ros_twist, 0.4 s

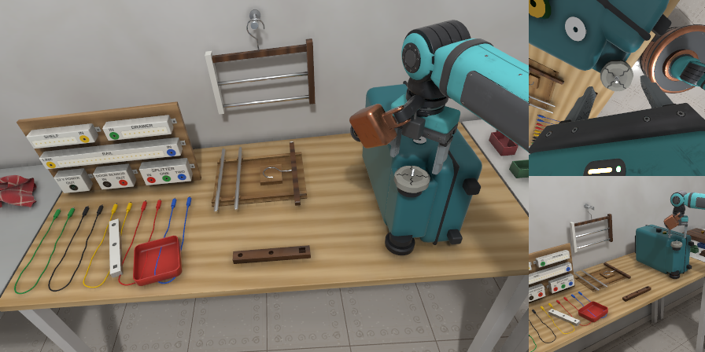R 600 -59 1069, 0 0 -100, -93 -37 0, 80. Camera 160 393 1570, 72 -22 -66, -39 -91 -12

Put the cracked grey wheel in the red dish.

twist: {linear: {x: 0.001, y: 0.001, z: -0.068}, angular: {x: 0.00, y: 0.00, z: 0.00}}
gripper: {position: 0.080}
